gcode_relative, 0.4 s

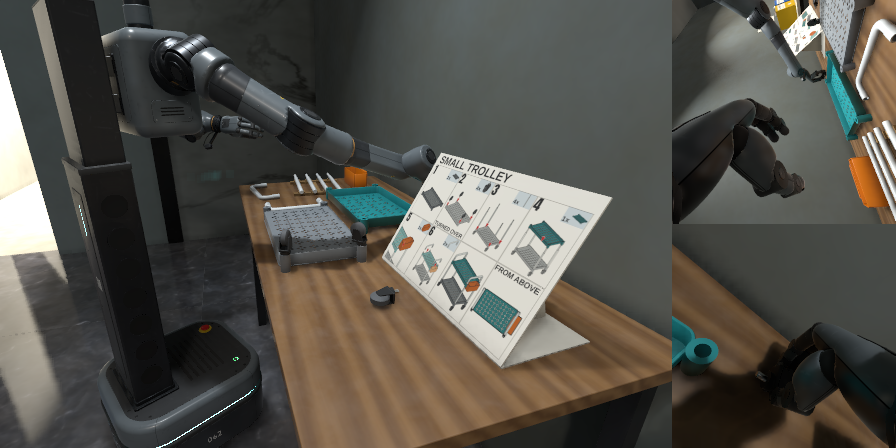R 622 -603 33, -7 -9 -99, 86 -51 -1, 26, tips 17 23 123, 25 60 124, 6 71 124, -13 41 62. L 470 163 245, 90 -31 -31, 22 93 -28, 61, tips 17 -8 123, 27 -85 125, 6 -86 125, -13 -40 66. Base. Camera -319 -1105 413, 65 68 -35, 72 -69 0

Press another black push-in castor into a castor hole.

T1 G91 G1 X0.6 Y-0.1 Z46.4 A0.0 B0.0 C0.0 S10.9
T1 M100 (middle) 0.0 -0.1 1.0
T1 M100 (ring) -0.1 0.6 -3.3
T2 G91 G1 X0.0 Y0.0 Z0.0 A0.0 B0.0 C0.0 S61.6
